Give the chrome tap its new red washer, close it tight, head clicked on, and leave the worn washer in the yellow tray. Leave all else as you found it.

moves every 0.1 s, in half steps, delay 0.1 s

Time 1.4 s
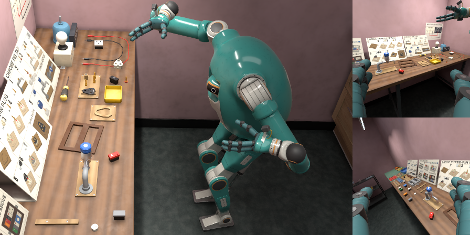C541 R489730638463507407413531538126t500425646i512574647m488574647e498773749 L573768542410507543543504590126t500575645i512426647m488426647e652819560

hold
R503490501 L501492502e485504496
R506470501499500503500e506482494 L503476501499500503500e463506489
R508452502e512468492 L504460499e453496484
R506446501499500503500e519456497 L503450501499500503500e453482481
R503448501e524454500 L501450502e459474482
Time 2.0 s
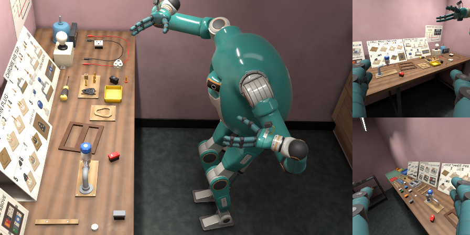C541 R491720638463505407412529537126t500425646i512574647m488574647e500766748 L574760542410505543543505590126t500575645i512426647m488426647e643818557

R497466499e528466503 L498462501501500497500e465474487
R492488498501500497500e529482504 L494480499e472480495
R487510499501500494500e517502503 L493498497501500494500e480492499
R490512499
hold
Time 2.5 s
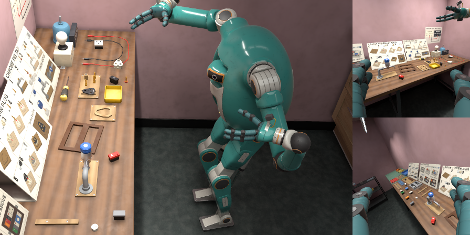C541 R489717638463507407413531537126t500425646i512574647m488574647e506762749 L573755542410507543543503590126t500575645i512426647m488426647e637814555

hold
hold
hold
R500498500 B502502499
B504506499
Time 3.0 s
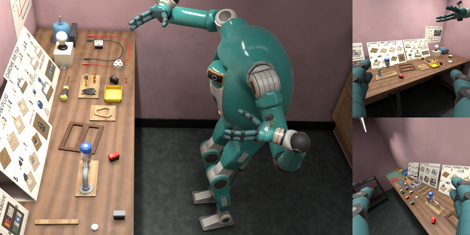C541 R489717638463507407413531537126t500425646i512574647m488574647e505762748 L573755542410507543543504590126t500575645i512426647m488426647e636814555

B506511498
B508515497
B511518496
B513521496
B515524495
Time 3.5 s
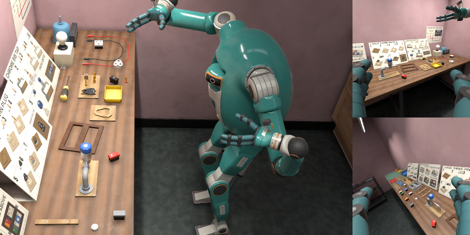C541 R486716630462507408413531538126t500425646i512574647m488574647e503762740 L569755533410507544544504590126t500575645i512426647m488426647e632814545

B517527494
B519530494
B520532493
B521534493
B522535492
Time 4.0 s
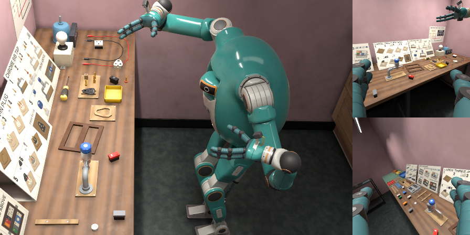C541 R478717615459507409414531540126t500425646i512574647m488574647e498762725 L558755516412507546546504589126t500575645i512426647m488426647e622814526

L500500500 B523537492
B524538492
B524538492
B524538492
B524538492
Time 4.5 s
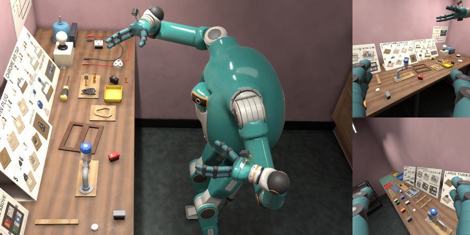C541 R468717596457507410415531543126t500425646i512574647m488574647e492762705 L545755495413507549549503587126t500575645i512426647m488426647e609814503

B523538492
B522536492
B522535493
B521533493
B519530493
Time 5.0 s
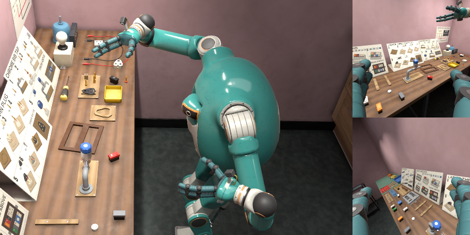C541 R458717578454507411416531546126t500425646i512574647m488574647e485762687 L532755475414507551552503586126t500575645i512426647m488426647e597814482

B517528494
B516525495
B514522496
B512519496
B509516497
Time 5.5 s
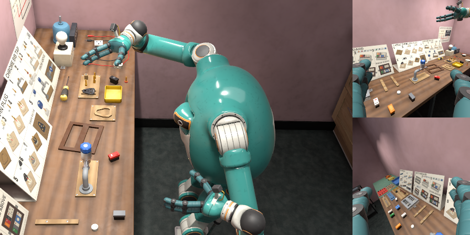C541 R451717566452507412417531547126t500425646i512574647m488574647e480762675 L523755462415507553553503585126t500575645i512426647m488426647e588814467

B507512497
B505508498
hold
hold
hold
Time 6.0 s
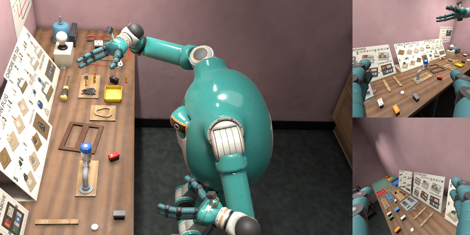C541 R449717563452507413418531548126t500425646i512574647m488574647e478762671 L521755458416507553554503584126t500575645i512426647m488426647e585814463

hold
hold
hold
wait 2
E497502
E479513
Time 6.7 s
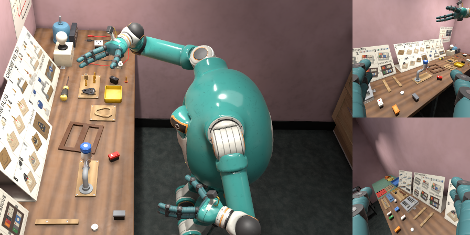C541 R449716564452507413418531548126t500425646i512574647m488574647e478762671 L521755458416507553554504584126t500575645i512426647m488426647e585814463

E449532
E417553
E394567
E389571
E403562
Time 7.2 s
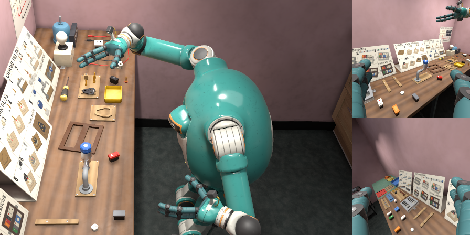C541 R449716563452507413418531548126t500425646i512574647m488574647e478762671 L521755458416507553554504584126t500575645i512426647m488426647e585814463

E433542
hold
hold
hold
hold
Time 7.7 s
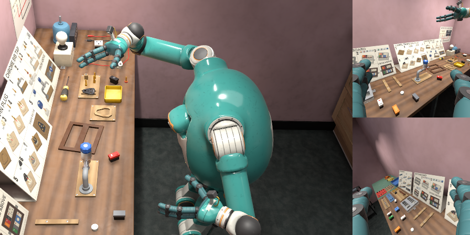C541 R449716563452507413418531548126t500425646i512574647m488574647e478762671 L521755458416507553554504584126t500575645i512426647m488426647e585814463

hold
hold
R498510510506500499500t500501500i500499500m500499500 Lt500498500i500502500m500502500
R494522519513500499500t500510500i500490500m500490500 Lt500490500i500510500m500510500
R491536535521502496500t500512500i500488500m500488500 Lt500488500i500512500m500512500
R486550548528504493500t500511500i500489500m500489500 Lt500489500i500511500m500511500
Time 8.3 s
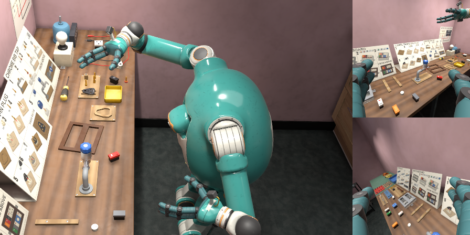C541 R448721568452515414418527551115t500433646i512565647m488565647e481760676 L521755458416507553554504584115t500567646i512435647m488435647e585814463

R485558554534504495500t500508499i500490499m500490499 Lt500492500i500511500m500511500
R484562556536502493500t500507500i500489500m500489500 Lt500494500i500511500m500511500
R482564558536502493500t500506500i500489500m500489500 Lt500494500i500511500m500511500
R482564556536502493500t500506500i500488500m500488500 Lt500494500i500511500m500511500
R484564556536502493500t500507500i500489500m500489500 Lt500493500i500511500m500511500
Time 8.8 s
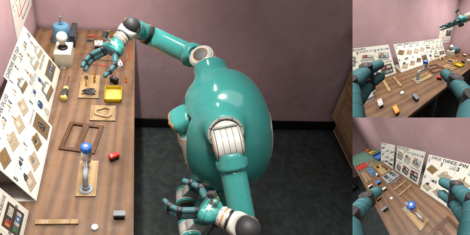C541 R443739583451544425421514559088t500444646i512550647m488550647e488755687 L521755458416507553554504584089t500556646i512450647m488450647e585814463

R484562556536504493500t500508500i500489500m500489500 Lt500493500i500511500m500511500
R484564556538504494500t500508500i500488500m500488500 Lt500492500i500511500m500511500
R484562556536502493500t500508500i500488500m500488500 Lt500491500i500505500m500505500
R482562556536504493500t500509500i500488500m500488500 Lt500491500i500504500m500504500
R482564556536504493500t500509500i500488500m500488500 Lt500491500
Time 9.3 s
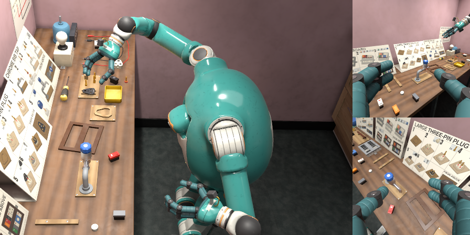C541 R439757598453569445423498564060t500455646i512533647m488533647e493752691 L521755458416507553554504584065t500544646i512462647m488462647e585814463

R483562554536502493500t500510500i500488500m500488500 Lt500503500
R482564556536502493500t500512500i500487500m500487500 Lt500492499i500510499m500510499
R485564554536504495500t500512500i500489500m500489500 Lt500496500i500501500m500501500
R485564554536504495500t500512500i500494500m500494500 Lt500490499i500506499m500506499
R485562554536504493500t500513500i500496500m500496500 Lt500499500i500496500m500496500
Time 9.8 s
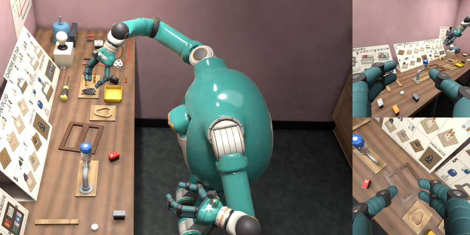C541 R434774614456585472424480562028t500472646i512517647m488517647e494751692 L521755458416507553554504584052t500537646i512467647m488467647e585814463

R486556548534504495500t500507499i500498499m500498499
R488544536525502497500t500510497i500490497m500490497
R491528525517500497500t500504500i500499500m500499500
R496514511t500508498i500495499m500495499
R500504502t500516494i500490496m500490496
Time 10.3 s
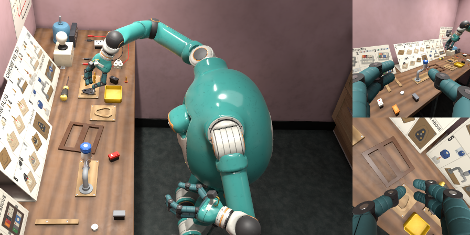C541 R432785623458590491424471558011t500483645i512512646m488512646e493752691 L521755458416507553554504584055t500537646i512464646m488464646e585814463

Rt500501500i500501500m500501500
Rt500496502i500506501m500506501
Ri500509503m500509503
L498500502
L493500503502502500500
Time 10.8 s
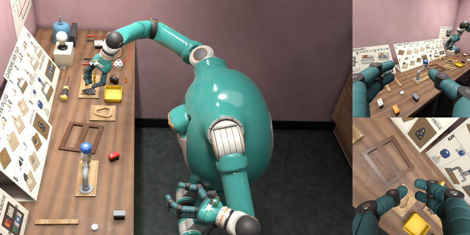C541 R432785623458590491424471558013t500484645i512514646m488514646e493752691 L521755459416507553554504584055t500537646i512464646m488464646e585814463

L487502505504504499500
L480502506507506497500e480502496
L473502511507510497500e471502492
L466502516507512495500e467502491
L459502520509512496500e461502492
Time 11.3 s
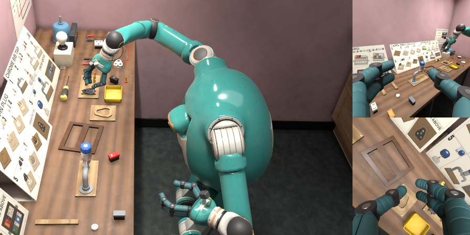C541 R432785623458590491424471558013t500484645i512515647m488515647e493752691 L515756461420506560560497580055t500537646i512464646m488464646e579815462

L454498523511514494500e455502493
L447498528512518492500e451500492
L444498535512520492500e445498491
L440498543510520490500e440500494
L437494548511522488500e434496493
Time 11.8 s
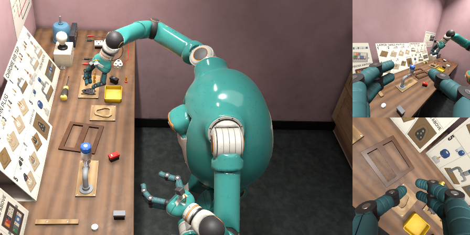C541 R432785623459591491424471558013t500484645i512515647m488515647e493752691 L501755470432504573572485568055t500537646i512464646m488464646e565815460

L433490556509524487500e428490491
L434492564507524485500e426488495
L436488573506524483500e423484496
L437486579502526482500e421476498
L440486586498526479500e419472498
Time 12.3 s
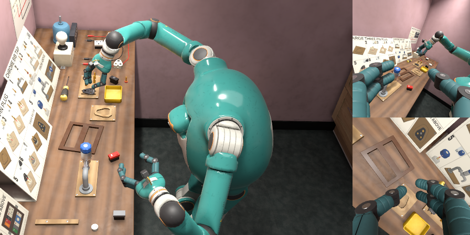C541 R432785623458590491424471558013t500484645i512515647m488515647e493752691 L484752489452508587582470548055t500537646i512464646m488464646e544811459

L445486591496524479500e418468500
L450490596492524478500e420464504
L457488599488522477500e422456504
L463490603484520476500e423452507
L466496603482516476500
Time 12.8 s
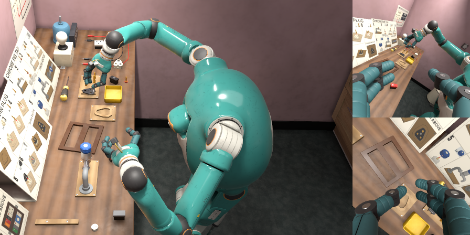C541 R432785623458590491424471558013t500484645i512515647m488515647e493752691 L471750516477525594583455532055t500537646i512464646m488464646e522800459

L471498600478514477500
L478504596476512479500
L481508592471508480500e438436512
L484514587470502479500e445432511
L486518577469500481500e451430512
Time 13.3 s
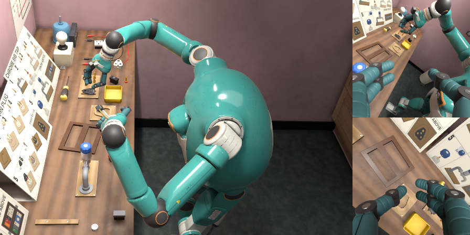C541 R432785623458590491424471558013t500484645i512515647m488515647e493752691 L466752541493550586576447537055t500537646i512464646m488464646e504783463

L488522567468496485500e456430513
L488526559466492487500e460428514
L488530549466490489500e466428516
L486530538467488491500e472430515
L484530527467484493500e477430514
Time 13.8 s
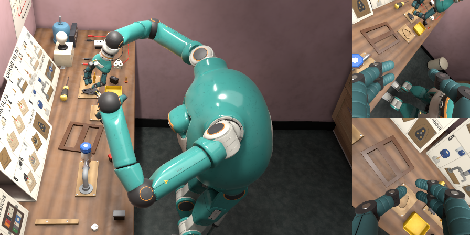C541 R432785623458590491424471558013t500484645i512515647m488515647e493752691 L462760556496575566566453558055t500537646i512464646m488464646e494764467

L482530517468482496500e483432513
L480528508470480498500e487434512
L479524502472480498500e489436512
L478524496473480501500e494442511
L476518489475478503500e498444510
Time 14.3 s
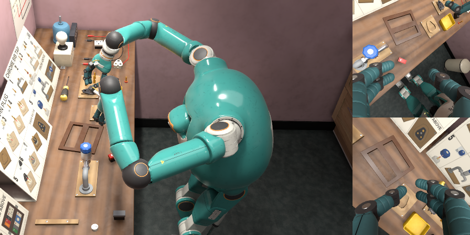C541 R432785623458590491424471558013t500484645i512515647m488515647e493752691 L457768557488591541553471580055t500537646i512464646m488464646e490746471

L477514485477478503500e500446508
L477514481479480504500e500452508
L478510477481482504500e503458507
L480506478483482505500e505460505
L482506478487484505500e505464505
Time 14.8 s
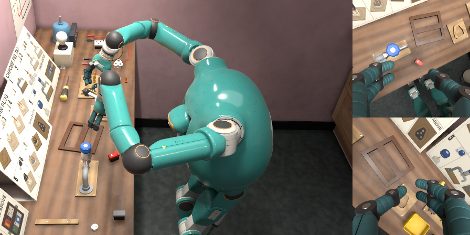C541 R432784623458590491424471558013t500484645i512515647m488515647e493752691 L450772551479596520537489592055t500537646i512464646m488464646e491734473

L484504478489484506500e505470503
L486500481489486504500e503476505
L487500483491490504500e503478505
L490502488493492503500e504484503
L494498491495494503500e504488501
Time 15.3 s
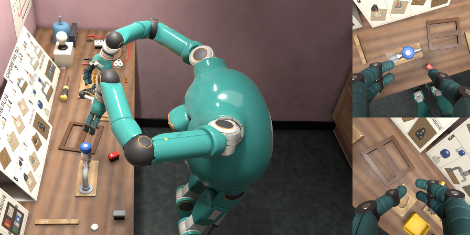C541 R432785623458590491424471558013t500484645i512515647m488515647e493752691 L446773546474596508527499596055t500537646i512464646m488464646e492727474

L497498495
L498502498
hold
L500500500
hold
L500502500
L496514501
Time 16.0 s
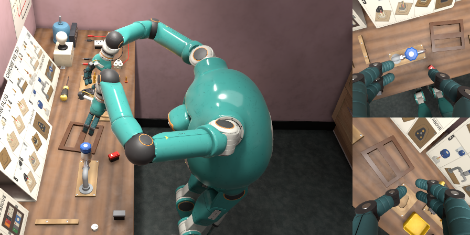C541 R432785623458590491424471558013t500484645i512515647m488515647e493752691 L446772545473596507525500597055t500537646i512464646m488464646e492727474

L491530502
L485554503
L481570504
L483566505
L487544503
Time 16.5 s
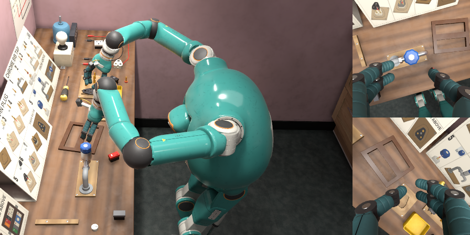C541 R432785623458590491424471558013t500484645i512515647m488515647e493752691 L443785546474596507525500597055t500537646i512464646m488464646e490734474

L493522503
hold
hold
hold
L496516501
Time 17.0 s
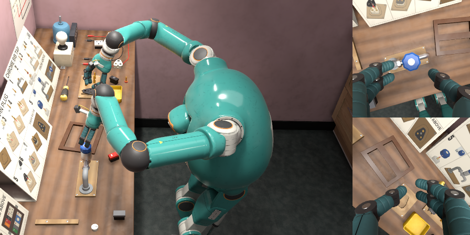C541 R432785623458590491424471558013t500484645i512515647m488515647e493752691 L441789547473596507525500597055t500537646i512464646m488464646e489736475

L491534502
L489548502
L487552503498500500500
L489544504
L493530503
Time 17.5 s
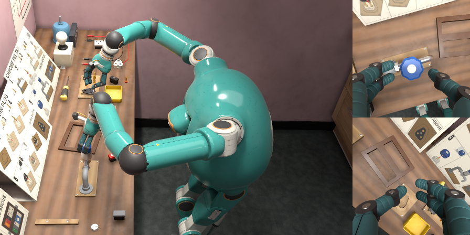C541 R432785623458590491424471558013t500484645i512515647m488515647e493752691 L439801547474596507526500597055t500537646i512464646m488464646e487742477

L496516499
L498504500
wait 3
Lt500496500i500504500m500504500
Lt500488500i500512500m500512500
Lt500488500
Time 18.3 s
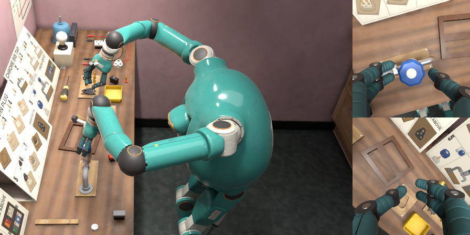C541 R432785623458590491424471558013t500484645i512515647m488515647e493752691 L438803548474596507526500597053t500535646i512466647m488466647e487743477

Lt500495500i500504500m500504500
L498500500t500494498i500504499m500504499
L498500500t500484494i500510497m500510497
Lt500474490i500518494m500518494
Lt500475490i500518494m500518494
Lt500473490i500520494m500520494
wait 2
Li500519494
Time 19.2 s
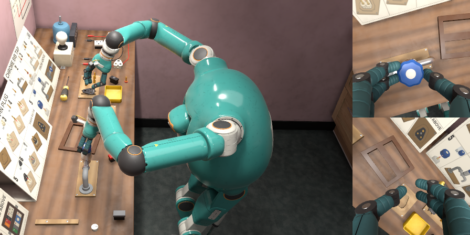C541 R432785623458590491424471558013t500484645i512515647m488515647e493752691 L438803548474596507525500597034t500526645i512475646m488475646e487743477

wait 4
L500490500
L500482500
L500474500
L503474495
L512480472e515482475
L521488447500498498500e530484453
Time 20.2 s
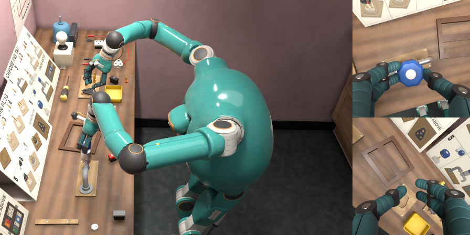C541 R432785623458590491424471558013t500484645i512515647m488515647e493752691 L439797545473596506525501597030t500523645i512476646m488476646e489739475

L527508426500492500500
L531530417500488500500t500478491i500520494
L533554417500482498500
L530564424500478500500
L527566428500478500500
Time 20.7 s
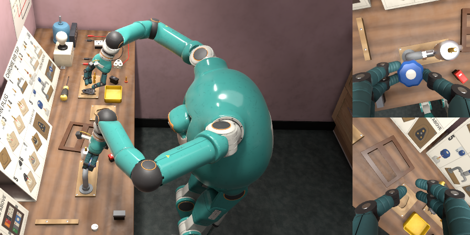C541 R432785623458590491424471558013t500484645i512515647m488515647e493752691 L447806525473596503512500599030t500523645i512476646m488476646e500742458

L527568426500478500500
L526572432500476500500
L525578440498478500500
L517584457498486500500t500479492i500519494m500518494e517530485
L507584475e505532495
